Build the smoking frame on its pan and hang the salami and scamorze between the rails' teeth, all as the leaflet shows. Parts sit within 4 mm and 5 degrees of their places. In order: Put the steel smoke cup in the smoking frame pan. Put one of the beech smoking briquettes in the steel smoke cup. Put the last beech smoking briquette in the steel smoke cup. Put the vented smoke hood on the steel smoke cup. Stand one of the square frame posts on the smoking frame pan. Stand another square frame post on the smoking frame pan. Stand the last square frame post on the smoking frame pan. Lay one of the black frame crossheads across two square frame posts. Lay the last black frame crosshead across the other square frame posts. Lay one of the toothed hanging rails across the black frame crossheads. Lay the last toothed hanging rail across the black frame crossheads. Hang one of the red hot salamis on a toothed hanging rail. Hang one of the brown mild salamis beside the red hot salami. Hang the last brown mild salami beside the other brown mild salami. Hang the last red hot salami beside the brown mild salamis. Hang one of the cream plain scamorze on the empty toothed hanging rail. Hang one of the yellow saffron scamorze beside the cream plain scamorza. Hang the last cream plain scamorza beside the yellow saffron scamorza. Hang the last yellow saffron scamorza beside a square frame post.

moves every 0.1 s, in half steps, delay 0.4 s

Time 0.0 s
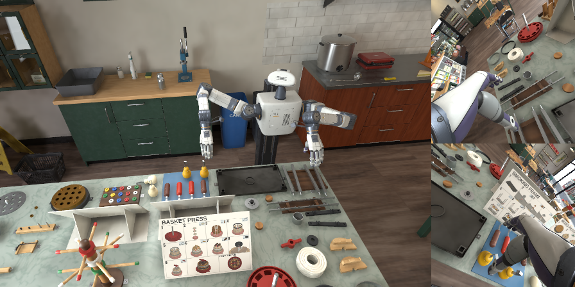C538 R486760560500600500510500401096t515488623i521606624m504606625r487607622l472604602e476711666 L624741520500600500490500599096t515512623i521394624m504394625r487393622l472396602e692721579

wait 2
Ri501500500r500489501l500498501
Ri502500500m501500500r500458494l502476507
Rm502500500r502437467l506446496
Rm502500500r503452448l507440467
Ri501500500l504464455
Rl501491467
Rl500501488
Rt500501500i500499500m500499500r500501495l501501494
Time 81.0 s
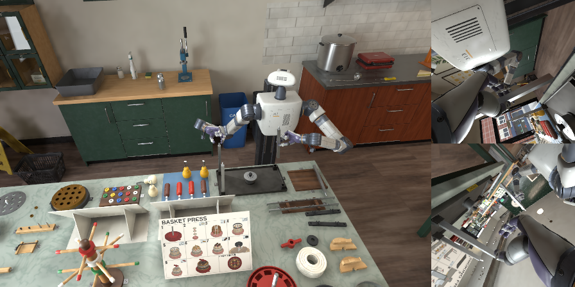C538 R498768595512500401599502512036t515521624i524572625m506572625r490540566l479539559e515812680 L598766581407534485517503401010t516467624i524441625m507442626r490457556l479461553e710782596

hold
hold
hold
hold
hold
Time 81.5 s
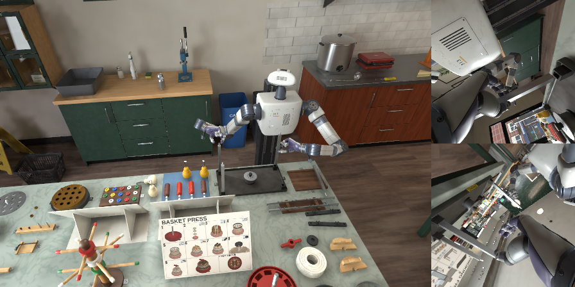C538 R498768595512500401599502512036t515521624i524572625m506572625r490540566l479539559e515812680 L597773577404525491510500400010t516467624i524441625m507442626r490457556l479461553e705789598

L500502500498504501500
L500504500498508501500
L500506500498506501500
L500506500
L500508500
L500510500
L500512500
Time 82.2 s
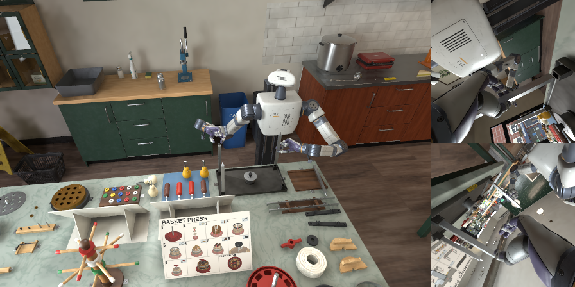C538 R498768595512500401599502512036t515521624i524572625m506572625r490540566l479539559e515812680 L597774577403525493507500400010t516467624i524441625m507442626r490457556l479461553e704790597

L500512500
L500514500
L500514500
hold
hold
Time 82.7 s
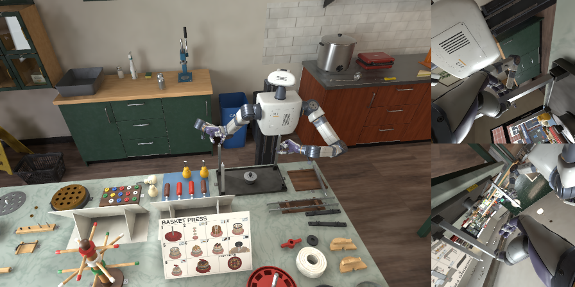C538 R498768594512500401599502512036t515521624i524572625m506572625r490540566l479539559e515812680 L597776577403525494506499400010t516467624i524441625m507442626r490457556l479461553e704791598

hold
L500508500
L500518500
L501526502
L501528502
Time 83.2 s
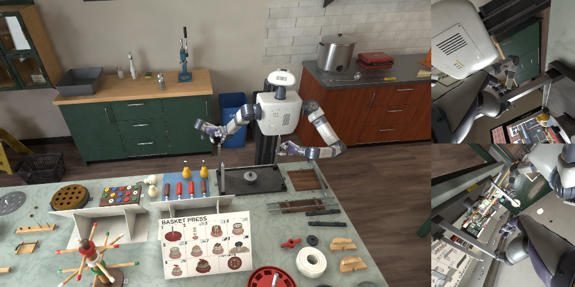C538 R498768594512500401599502512036t515521624i524572625m506572625r490540566l479539559e515812680 L597778577403525494506499400010t516467624i524441625m507442626r490457556l479461553e704792599

L500526500
L500520500e504502505
L500510500
L502504499
hold
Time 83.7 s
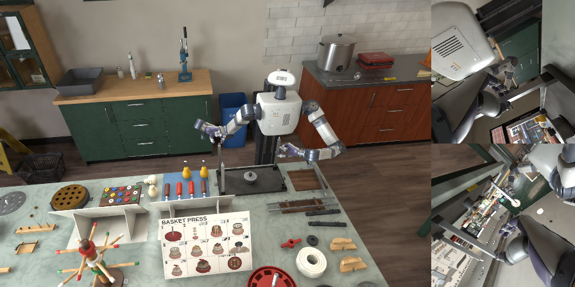C538 R498768594512500401599502512036t515521624i524572625m506572625r490540566l479539559e515812680 L597783577403525494506499400010t516467624i524441625m507442626r490457556l479461553e704794601

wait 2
Lt501489496i499505498m499506497
Lt501500500i500501500m500501500
Lt500502500i500498500m500498500
Lt500503500i500496500m500496500
Lt500509500i500489500m500487499r500501502l500500502
Lt500511500i500488500m500487499r500504503
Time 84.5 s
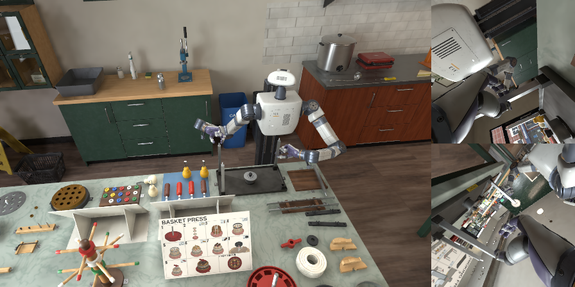C538 R498768595512500401599502512036t515521624i524572625m506572625r490540566l479539559e515812680 L597785577403525494506499400011t516468624i524441625m507441626r490457556l479461553e705794601

Lt500507500i500492500m500492500r500501505l500499504
Lr500501503l500500503
Lr500500502l500500503
Li499500500r500500502
Lr500500502
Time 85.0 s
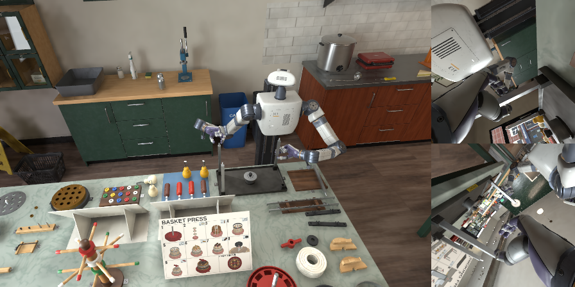C538 R498768595512500401599502512036t515521624i524572625m506572625r490540566l479539559e515812680 L597786577403525494506499400035t515478624i524429625m507428625r490460558l479461555e705794601

Lr500500502l500500501
L506498499t500499500r500500502
L520494500r500500502
L538492501502498499500r500500502
L554492498507492495500
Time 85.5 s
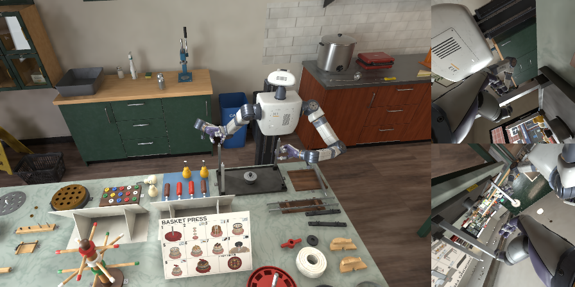C538 R498768595512500401599502512036t515521624i524572625m506572625r490540566l479539559e515812680 L597785577403525494506499400037t515479624i523428625m507427626r490459563l478461559e705794601

L559496494512486488500
L552502488519480483500r500500501
L543506483520476480500
L540510482522472480500e545472522
L542510482522472480500e545468522
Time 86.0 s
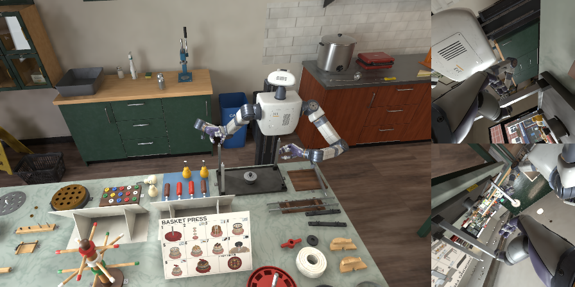C538 R498768595512500401599502512036t515521624i524572625m506572625r490540566l479539559e515812680 L605784577404527491510502400036t515478624i523428625m507427626r490459565l478461559e709793604

L542510482523474479500
L542508482522474480500
L541508480523472479500
L539508480522472480500
L539508480522474480500
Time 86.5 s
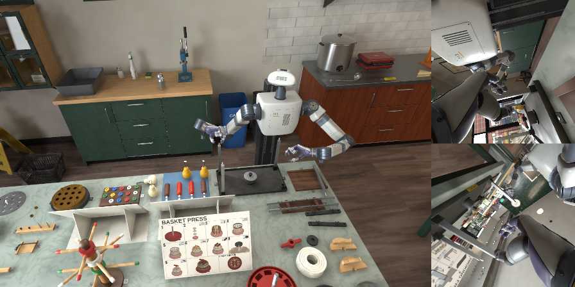C538 R498768595512500401599502512036t515521624i524572625m506572625r490540566l479539559e515812680 L616787572414545478532515406036t515478624i523428625m507427626r490459566l478461559e720787610

L540510482522474480500
L541510480523472479500
L539508480522472480500
L539508480521474478500
L539508480522474480500
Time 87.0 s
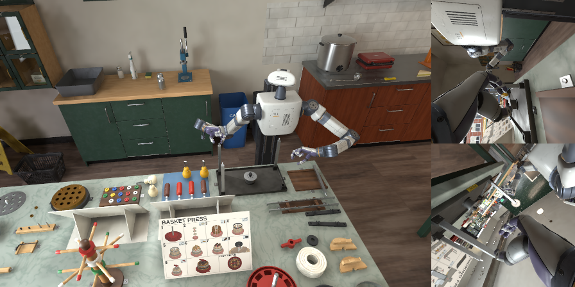C538 R498768595512500401599502512036t515521624i524572625m506572625r490540566l479539559e515812680 L627789567429564471555524420036t515478624i523428625m507427626r490459566l478461559e728781614

L539510479523474479500e516468502
L539510479523472479500
L539510479521472478500
L539510479521472478500
L541510478522474480500
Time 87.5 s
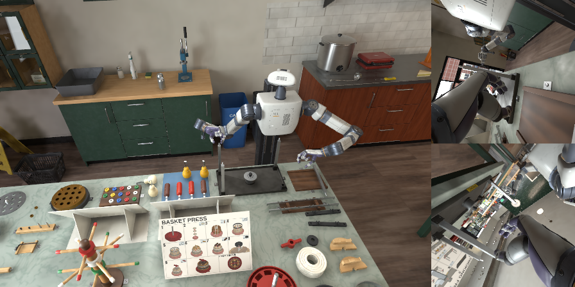C538 R498768595512500401599502512036t515521624i524572625m506572625r490540566l479539559e515812680 L637792562449581470576526440036t515478624i523428625m507427626r490459566l478461559e733774616

L540510476522474480500
L540510476522474480500
L540510476523474479500
L539510479523474479500
L539512479523472477500
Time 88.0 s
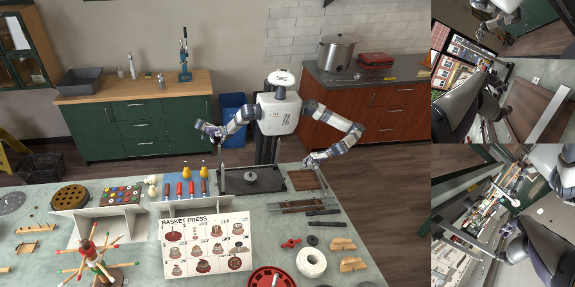C538 R498768595512500401599502512036t515521624i524572625m506572625r490540566l479539559e515812680 L648795557471593478591520464036t515478624i523428625m507427626r490459566l478461559e735768616

L538512477521472478500
L532518479518478481500
L524528485514484487500
L516528491508490492500
L507516497
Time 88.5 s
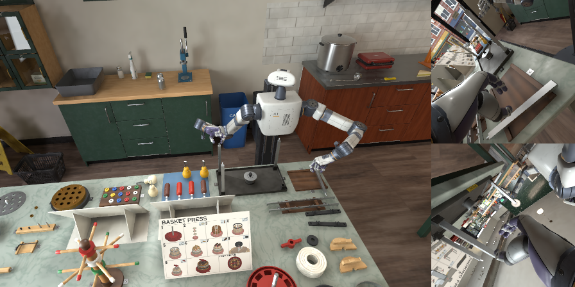C538 R498768595512500401599502512036t515521624i524572625m506572625r490540566l479539559e515812680 L658798552492599492599507488036t515478624i523428625m507427626r490459566l478461559e735764614

hold
hold
hold
hold
L500522500t500498500i500501500m500502499e500498500
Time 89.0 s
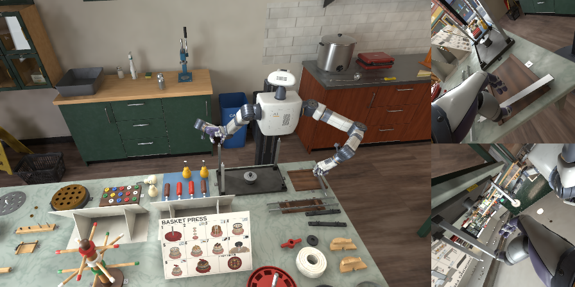C538 R498768595512500401599502512036t515521624i524572625m506572625r490540566l479539559e515812680 L663803550500600500600500499036t515478624i523428625m507427626r490459566l478461559e734763612

L499540498t500490498i500505499m499506498r500500498l501499499e498508501
L499548498t500497500i500502500m500503500r499500500l501500500
L500538500t500490498i500505499m500505499r500500498l500500498
L500522500t500500501i500501500m500501500r500500501l500500501
Lt500504501i500499500m500498500l500500501
Lm500497501
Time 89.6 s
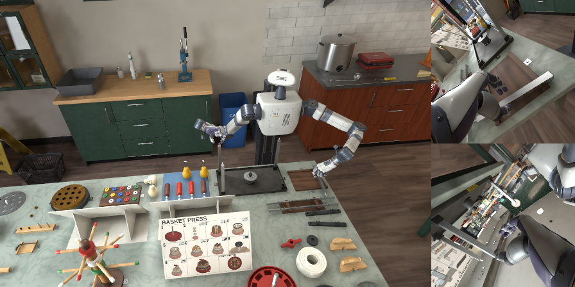C538 R498768595512500401599502512036t515521624i524572625m506572625r490540566l479539559e515812680 L663808550500600500600500499027t515473623i523431625m506431624r490459565l479461559e734763612

hold
hold
Lt500495500i500503500m500505500
hold
Lt500495500i500504500m500505500
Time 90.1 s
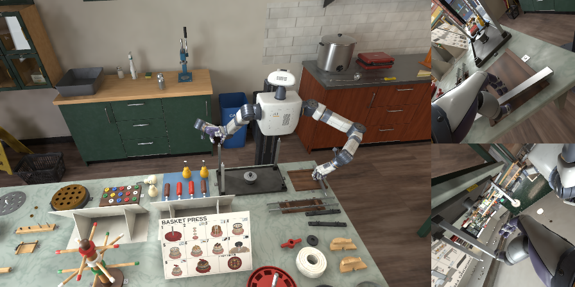C538 R498768595512500401599502512036t515521624i524572625m506572625r490540566l479539559e515812680 L663812550500600500600500499030t515475624i523431625m506431625r490459566l479461560e733766612

Lt500496500i500503500m500505500
Lt500496500i500503500m500505500
Lt499496500i500503500m500505500
Lt499501500i500503500m500502500
Li500504501m500500499
Lm500500499
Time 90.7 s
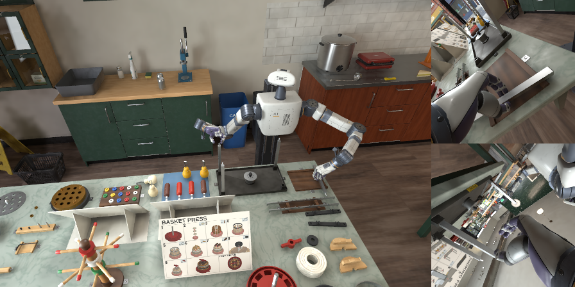C538 R498768595512500401599502512036t515521624i524572625m506572625r490540566l479539559e515812680 L663812550500600500600500499017t516469624i523435625m506438625r490459566l479461560e733766612

Li500505500
Lt501494498i500503498m500503499
Lt501485496i499506497m499507498r500500497l500499498
Lt502477492i498509496m499510496l501500497
Lt502477492i498510496m499510496r500500497l501499497
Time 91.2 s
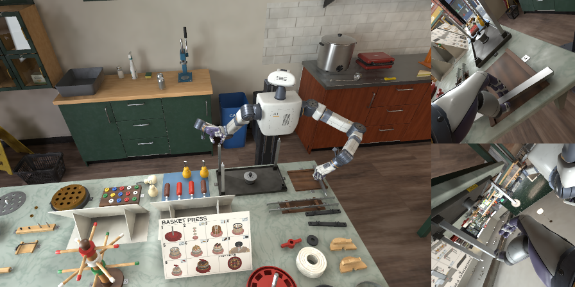C538 R498768595512500401599502512036t515521624i524572625m506572625r490540566l479539559e515812680 L663812550500600500600500499015t515470625i524440626m507439625r490459566l479461560e733766612

Lr500500497l501499498
Li498511496m500510495r500500497l501500498
Lr500500497l500500498
Lr500500497l500500498
hold
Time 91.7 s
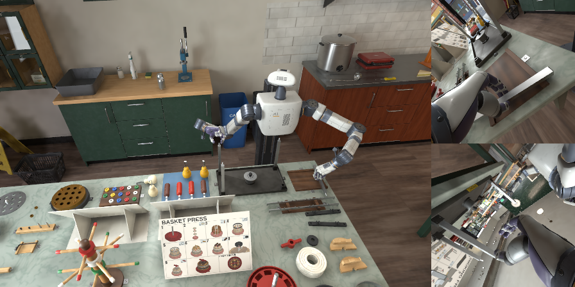C538 R498768595512500401599502512036t515521624i524572625m506572625r490540566l479539559e515812680 L663812550500600500600500499011t515467624i523441625m506441625r490459563l479460557e733766612

Lr500499497l500499498
L500482500
L499454498499500498500
L498428490493500494500t502479492i499510496r499499499l500499499
L496416480483502490500
L486420473473502488500
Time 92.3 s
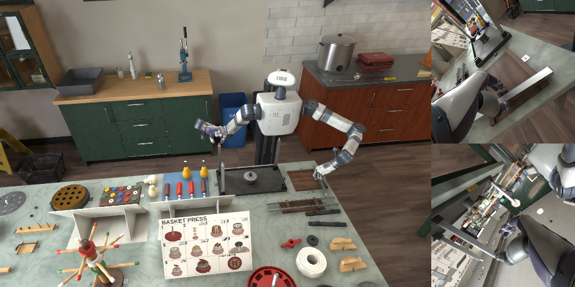C538 R498768595512500401599502512036t515521624i524572625m506572625r490540566l479539559e515812680 L663812550500600500600500499010t515467624i523441625m507441625r490459558l479460553e733766612

L474434470466500487500
L457446473462500488500e491472480
L442452477459500492500
L431456482458500494500
L424460485457500497500
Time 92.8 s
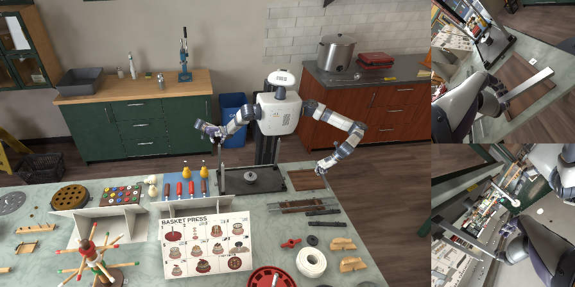C538 R498768594512500401599502512036t515521624i524572625m506572625r490540566l479539559e515812680 L662797546505599490600494499010t515467624i524441625m507441625r490458556l478458551e733760610

L422460486456500500500
L420462487456500500500
L435470491466500502500
L463484496481500502500
hold
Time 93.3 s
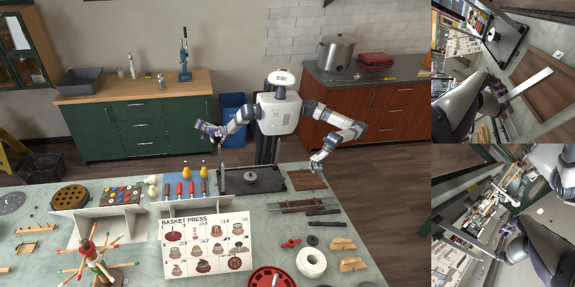C538 R498768595512500401599502512036t515521624i524572625m506572625r490540566l479539559e516812680 L649785539513590458599487502010t515466624i524441625m507441625r490458556l478458551e730756604

Li498509497m499511495r500499499l500500499
hold
Ll501502501
L500498500i499510497
Ll501501502
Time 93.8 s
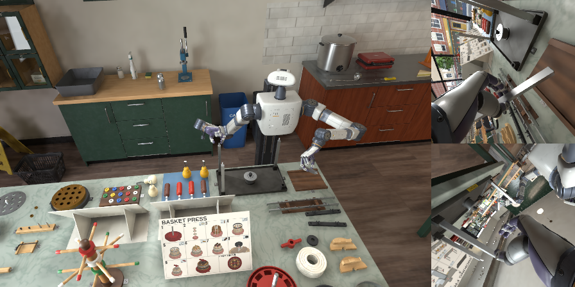C538 R498768594512500401599502512036t515521624i524572625m506572625r490540566l479539559e515812680 L636779536512578438599489505010t515466624i524441625m507441625r490458556l478458551e725756599

Ll501501502
hold
Ll501501501
hold
hold
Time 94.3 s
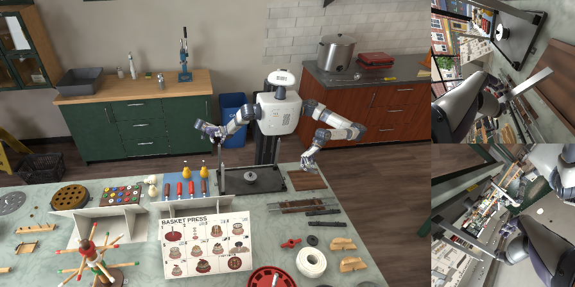C538 R498768594512500401599502512036t515521624i524572625m506572625r490540566l479539559e515812680 L636779536512578438599489505010t515466624i524441625m507441625r490457556l478460552e725756599

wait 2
L470488496485500500500
L438476492470500500500
L417468490459500501500
L420470492457500501500
L425474494455500502500
L430478496457502501500
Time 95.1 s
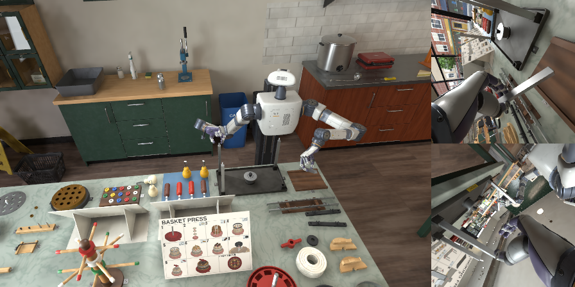C538 R498768595512500401599502512036t515521624i524572625m506572625r490540566l479539559e515812680 L633777536512574434599489506010t515466624i524441625m507441625r490457556l479461553e725757598

L435482496457502501500e451530473
L437486497457500501500e451538478
L446496502455500502500e458546488
L454502505455500502500
L463506505457502501500
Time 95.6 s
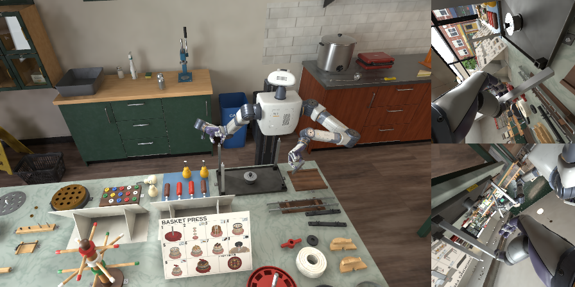C538 R498768594512500401599502512036t515521624i524572625m506572625r490540566l479539559e515812680 L615770533511547412599493509010t515466624i524441625m507441625r490457556l479461553e713762589

L467510506459502501500
L474524505468502501500
L483536505477500502500
L493528503
L498514501
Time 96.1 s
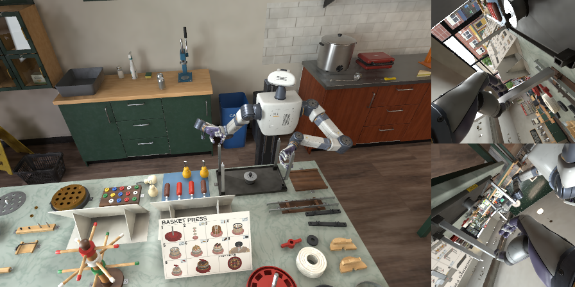C538 R498768594512500401599502512036t515521624i524572625m506572625r490540566l479539559e515812680 L603769533510513401599498510010t515466624i524441625m507441625r490457556l479461553e703773586

hold
hold
hold
hold
hold
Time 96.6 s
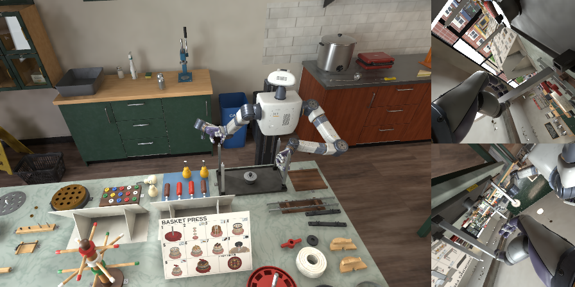C538 R498768594512500401599502512036t515521624i524572625m506572625r490540566l479539559e515812680 L600774533510500401599500510010t515466624i524441625m507441625r490457556l479461553e700783590

L500502500500502500500
L501504502499504503500
L501508502
L500508500
L500508500
L500508500
L500510500
L500512500
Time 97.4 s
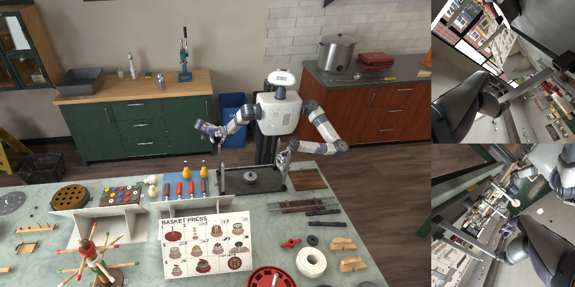C538 R498768594512500401599502512036t515521624i524572625m506572625r490540566l479539559e515812680 L600774534508500400600501508010t515466624i524441625m507441625r490457556l479461553e701784591

L500514500
L500514500
hold
hold
hold
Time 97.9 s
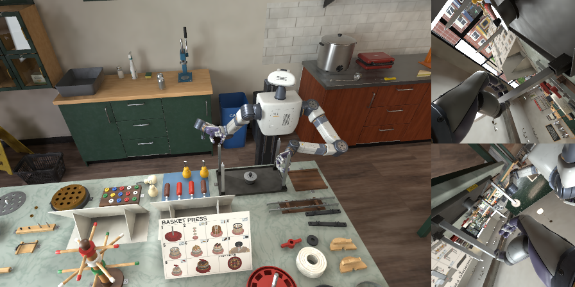C538 R498768594512500401599502512036t515521624i524572625m506572625r490540566l479539559e515812680 L600777533508500400600501508010t515466624i524441625m507441625r490457556l479461553e701785592

L500508500
L500518500
L500526500
L501528502
L501526502
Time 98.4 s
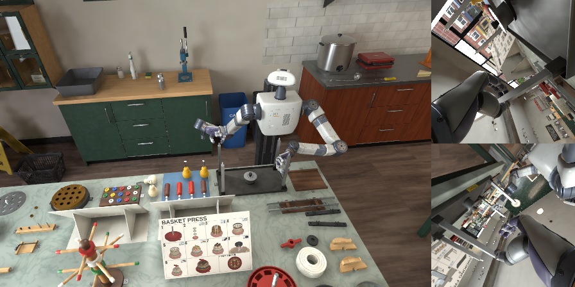C538 R498768594512500401599502512036t515521624i524572625m506572625r490540566l479539559e515812680 L600779533508500400600501508010t515466624i524441625m507441625r490457556l479461553e701786593

L500520500e503504503
L500512500e502498499
Le502496499
hold
hold
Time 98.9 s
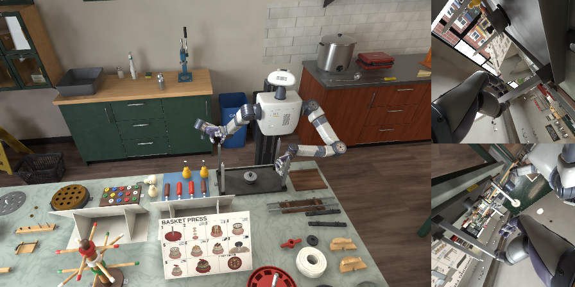C538 R498768594512500401599502512036t515521624i524572625m506572625r490540566l479539559e515812680 L600785534508500400600501508010t515466624i524441625m507441625r490457556l479461553e701790595

hold
Lt501489497i499505499m499506498l500501501
Lt501500500i500501500m500501500l500500501
Lt500502500i500498500m500498500l500499500
Lt500504500i500496500m500496500
Lt500509500i500489500m500489500r500501502l501500501
Lt500510500i500489500m500489500r500503504l500500503
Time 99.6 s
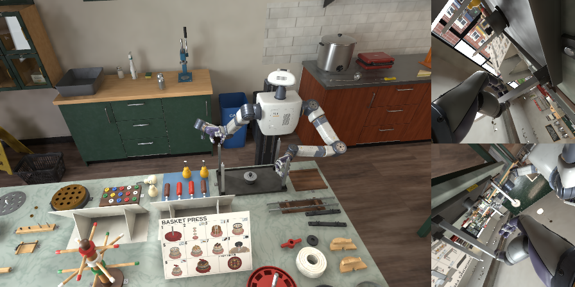C538 R498768595512500401599502512036t515521624i524572625m506572625r490540566l479539559e516812680 L600786534508499400600501508011t515467624i524440626m507440625r490457556l479462554e701789595

Lt500507500r500502506
Lr500501503l500500503
Lr500500502
Li499500500r500500502l501500502
Ll501500502
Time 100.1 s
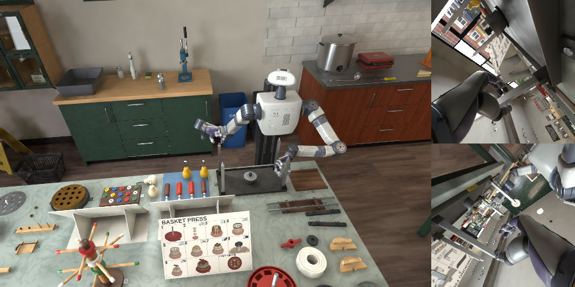C538 R498768595512500401599502512036t515521624i524572625m506572625r490540566l479539559e516812680 L600786533508500400600501508033t515477624i524429626m507429625r490459559l478461555e701789595

Lr500500502
L499500507r500500502
L499500518r500500502
L505502535505500498500r500500502
L516504547512498497500
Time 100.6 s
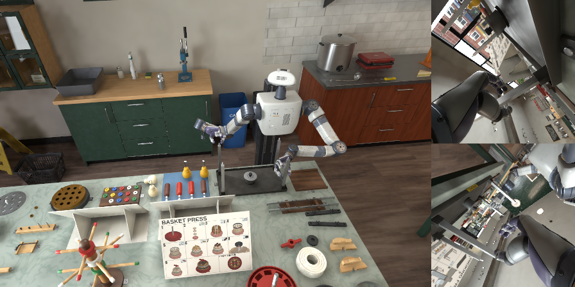C538 R498768595512500401599502512036t515521624i524572625m506572625r490540566l479539559e516812680 L600786533508500400600501508037t515479624i523428626m507427625r490460563l479461559e701789595

L536506547522494495500
L553508536530490493500
L564508522535488491500
L569510518538488492500
L575510513537484495500
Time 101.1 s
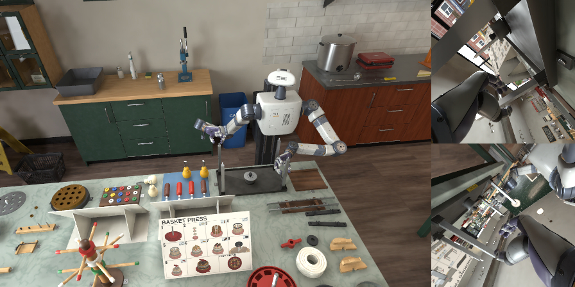C538 R498768595512500401599502512036t515521624i524572625m506572625r490540566l479539559e516812680 L602787541509505401600499509037t515479624i523428626m507427625r490460566l479461559e702790596

L583508505536480497500e548458510
L590504496533476501500
L598498485530472504500
L601496477526468508500
L603494470522466510500
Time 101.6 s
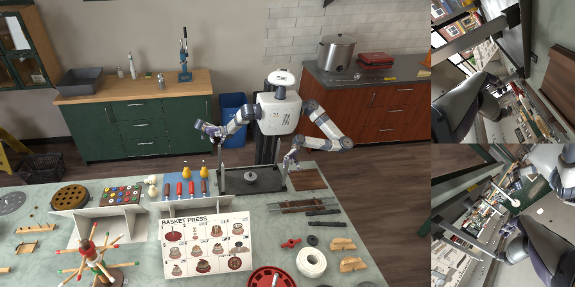C538 R498768595512500401599502512036t515521624i524572625m506572625r490540566l479539559e516812680 L619790546520532408598490518037t515479624i523428626m507427625r490460566l479461559e712783598

L600492465516464512500
L600488460512462512500
L598488459510462513500
L595488458508462514500e528474525
L593488459507462516500
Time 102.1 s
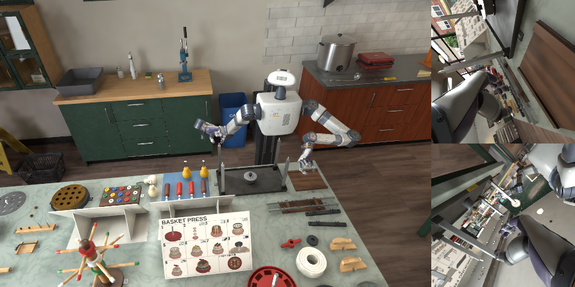C538 R498768595512500401599502512036t515521624i524572625m506572625r490540566l479539559e515812680 L643790542539553425591489539037t515479624i523428626m507427625r490460566l479461559e724775605

L592488462507462516500
L588492468508464518500
L586494473506464519500
L584496476504466520500
L581496480505466522500
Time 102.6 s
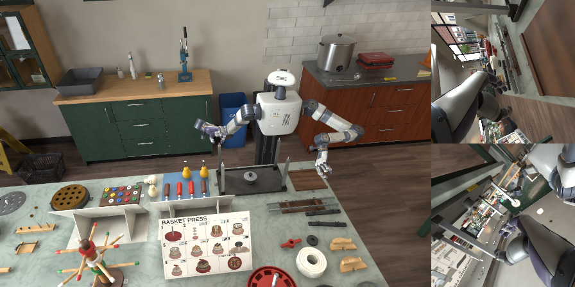C538 R498768595512500401599502512036t515521624i524572625m506572625r490540566l479539559e515812680 L667788533552564444576495565037t515479624i523428626m507427625r490460566l479461559e732769612

L578496483505466522500
L577498486506466524500
L574500489506468524500
L573500492504468524500
L570502495504468524500
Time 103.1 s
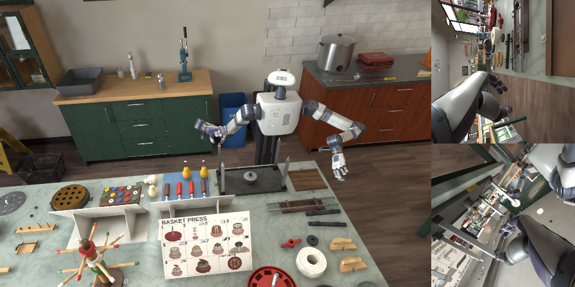C538 R498768595512500401599502512036t515521624i524572625m506572625r490540566l479539559e515812680 L688787528554576464554502584037t515479624i523428626m507427625r490460566l479461559e736767617

L571504497505468526500
L570504500505468526500e515484524
L566504502503468527500e511488521
L565504504503470527500e513488525
L563506505503470527500
